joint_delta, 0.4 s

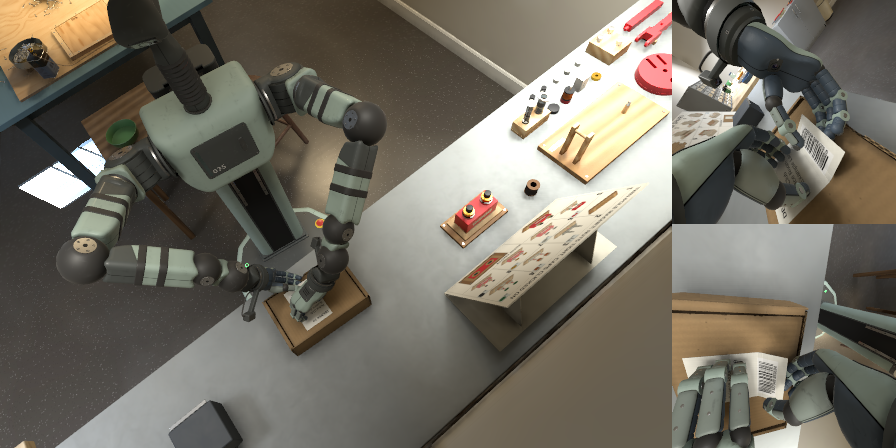R joints 117 27 47 116 23 -12 137, 444 -14 100, 46 75 -48, -59 -14 -79, 23, tips 13 24 104, 17 60 105, 4 57 106, -10 56 102. L joints 112 16 46 92 12 -21 -86, 493 -11 86, 1 -1 -100, -9 100 -1, 40, tips 13 -13 104, 18 -66 105, 3 -66 105, -11 -66 102. Torso joints 773. Base. Camera 903 20 1170, -46 11 -88, 49 86 -15

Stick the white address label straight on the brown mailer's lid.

R506504500505502497501499t500499500i500497501m500500499r500500500 L492499498496497500496498t498498500i500501500m500500501r500500500 B500500500
